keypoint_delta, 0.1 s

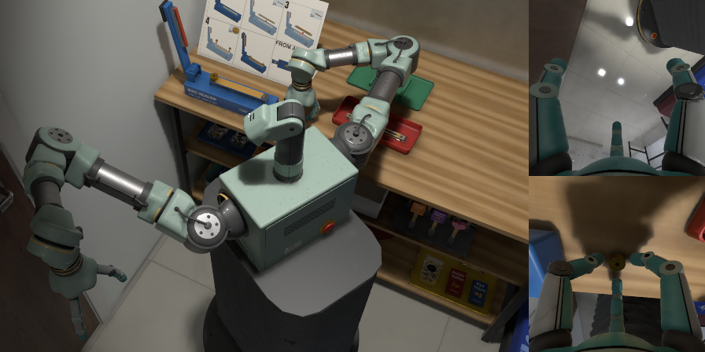R 123 1375 1245, 0 100 0, 65 0 -76, 44, tips 0 -30 147, 26 15 146, -26 15 146. L -365 1136 518, 0 100 0, 82 0 57, 142, tips 0 82 147, 71 -41 147, -71 -41 147. Camera 2187, 1 80 59, 100 -1 0

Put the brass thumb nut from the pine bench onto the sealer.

R500512500497500503503501496t500500500i500500500m500500500 L500500500500500500500500500
